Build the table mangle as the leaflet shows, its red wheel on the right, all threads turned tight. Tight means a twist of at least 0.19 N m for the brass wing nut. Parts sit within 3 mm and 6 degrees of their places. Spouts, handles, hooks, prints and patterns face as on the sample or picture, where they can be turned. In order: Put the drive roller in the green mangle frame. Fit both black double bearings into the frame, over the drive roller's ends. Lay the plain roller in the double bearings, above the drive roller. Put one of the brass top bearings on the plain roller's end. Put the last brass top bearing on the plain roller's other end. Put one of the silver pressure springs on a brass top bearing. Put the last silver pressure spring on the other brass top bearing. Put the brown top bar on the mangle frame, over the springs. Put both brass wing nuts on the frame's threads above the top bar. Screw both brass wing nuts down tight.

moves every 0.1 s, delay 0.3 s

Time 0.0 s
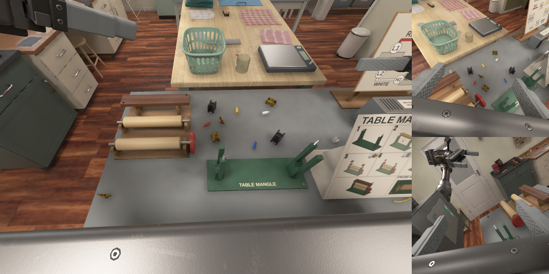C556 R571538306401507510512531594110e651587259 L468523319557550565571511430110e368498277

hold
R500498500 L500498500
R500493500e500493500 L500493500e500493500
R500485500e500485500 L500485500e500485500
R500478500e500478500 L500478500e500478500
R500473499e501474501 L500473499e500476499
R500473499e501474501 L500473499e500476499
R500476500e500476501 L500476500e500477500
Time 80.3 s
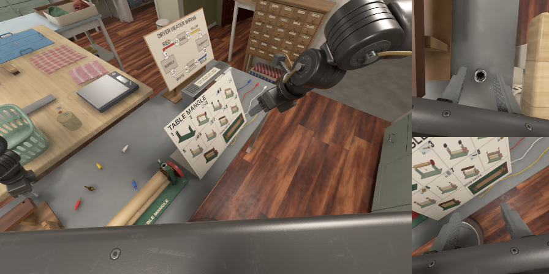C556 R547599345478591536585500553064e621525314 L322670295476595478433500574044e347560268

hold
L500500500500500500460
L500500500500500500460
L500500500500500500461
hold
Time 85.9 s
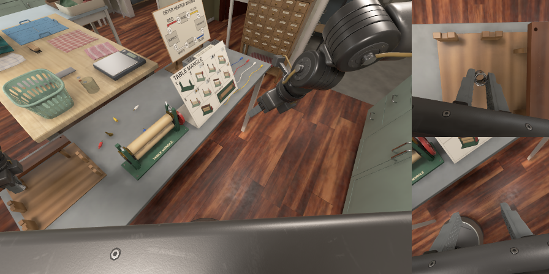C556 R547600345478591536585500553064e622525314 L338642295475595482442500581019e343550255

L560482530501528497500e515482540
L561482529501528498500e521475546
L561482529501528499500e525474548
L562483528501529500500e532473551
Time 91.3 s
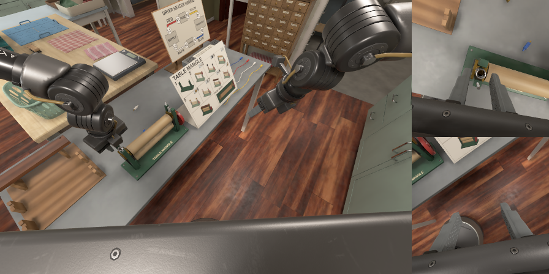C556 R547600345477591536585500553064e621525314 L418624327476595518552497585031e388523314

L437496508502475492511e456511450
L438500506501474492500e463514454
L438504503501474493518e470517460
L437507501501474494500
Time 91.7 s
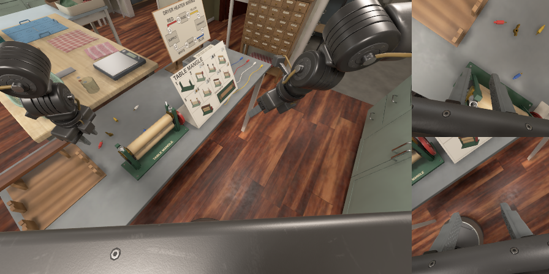C556 R547600345478591536585500553064e622525314 L396619331482597514521490597031e367522295

L436510498501474494511
L436513496500473494500e483525474
L438515492499473494511e487523479
L440517489499474495500e492518487
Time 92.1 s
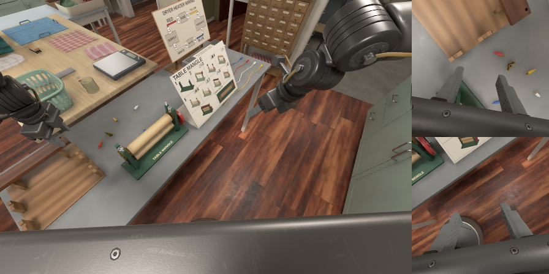C556 R547600345477591536585500553064e621525314 L367621332489599509479489597064e351531275

L440518488499474495509e494516490
L440518488498473496500e497516497
L443516490498475496500
L448513493498478497500
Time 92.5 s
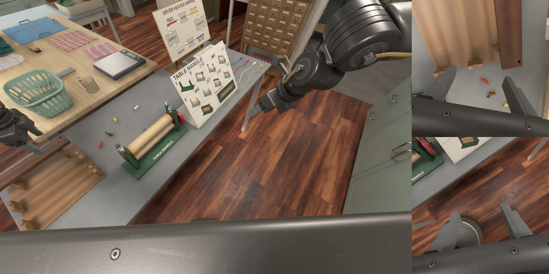C556 R547600345478591536585500553064e621525314 L346627329494600504448493585082e348537270

L457509497498484498500
L469505500
L482502502
L493500501
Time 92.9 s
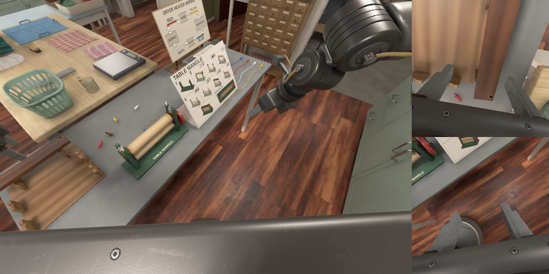C556 R547600345478591536585500553064e622525314 L323633325500600501423499564084e348543272

hold
hold
L500500500
L500501501
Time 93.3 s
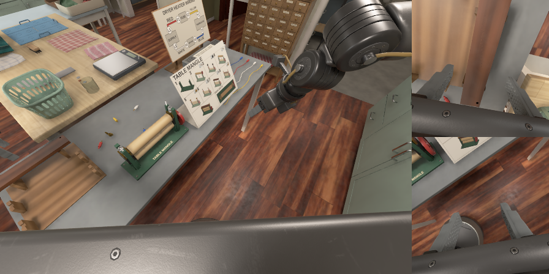C556 R547600345478591536585500553064e621525314 L316634325500600500421500561084e350545278

L500504501
L500509500
L500518499
L499526499e501520504
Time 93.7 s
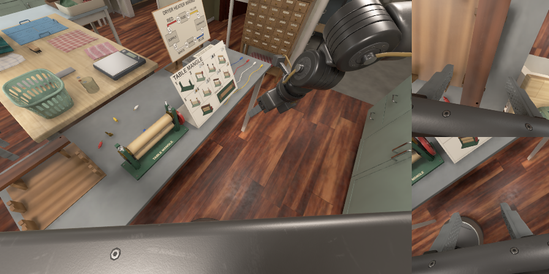C556 R547600345478591536585500553064e621525314 L316634326500600500421500561084e351545278

L499531500
L499533500
L500531501
L500528500501499500500
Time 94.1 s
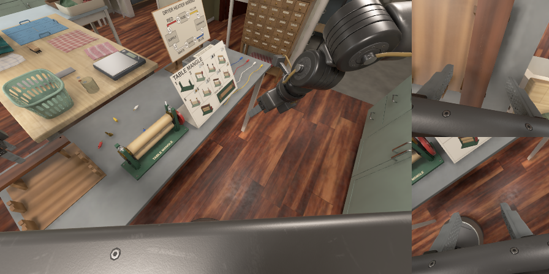C556 R547600345478591536585500553064e621525314 L316642326500600500421500561084e351549279

L500522500
L500518500
L500513500
L500508500
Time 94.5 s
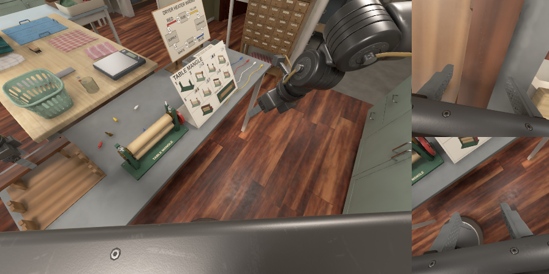C556 R547600345478591536585500553064e621525314 L316655325500600500420500560084e353558282

L500503500
hold
hold
L500500499500500500460
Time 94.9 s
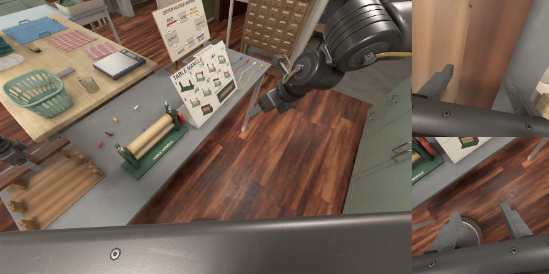C556 R547600345478591536585500553064e621525314 L316659326500600500420500560084e354562283

L500500500500500500460
L500500500500500500460
L500500500500500500460
L500500500500500500460
L500500500500500500490
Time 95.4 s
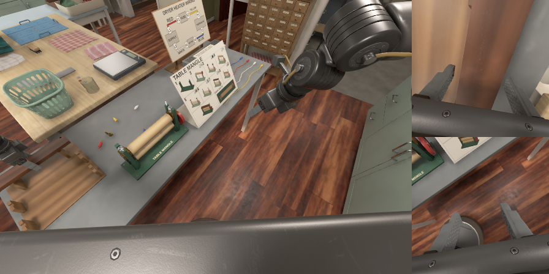C556 R547600345478591536585500553064e621525314 L316659326500600500420500560073e354562283

L500500500500500500490
L500500500500500500490
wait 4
L500496500
L501490500
L501480500
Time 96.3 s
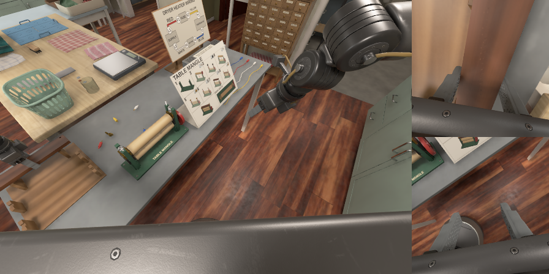C556 R547600345478591536585500553064e621525314 L316659326500600500420500560057e354562284

L504471500
L516464503
L531463508
L546466512
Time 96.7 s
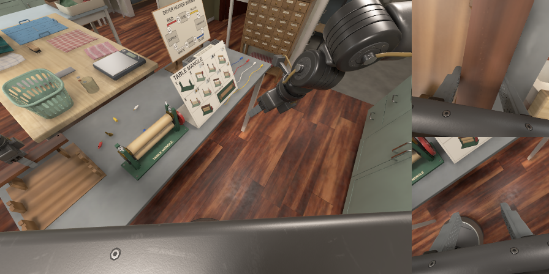C556 R547600345478591536585500553064e622525314 L316655326500600500420500560057e353559282

L555471514
L561475516e500486498
L563479516e504487507
L564481517e508487515
